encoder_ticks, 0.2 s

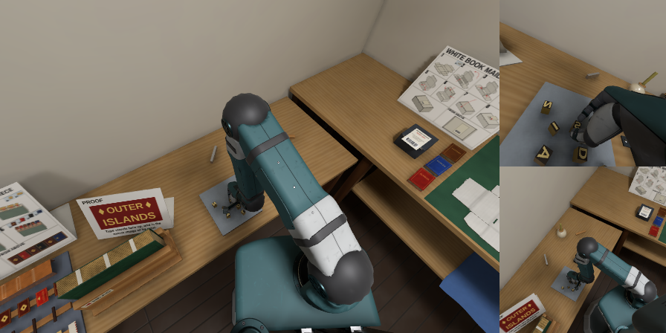R joints -32 62 130 -50 22, 396 239 43, -6 23 -97, 97 24 0, 8, tips 15 31 124, 16 63 125, 6 43 74. Torso joints 785. Base. Head -2 58. Camera 9 171 922, 53 -2 -85, -3 -100 0
1687,2749,3522,1477,2300,8,15,31,124,16,63,125,6,43,74,785,0,0,2048,2026,2707

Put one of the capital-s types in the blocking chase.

1684,2748,3518,1487,2271,2,15,35,124,16,59,125,6,43,74,785,0,0,2048,2027,2707
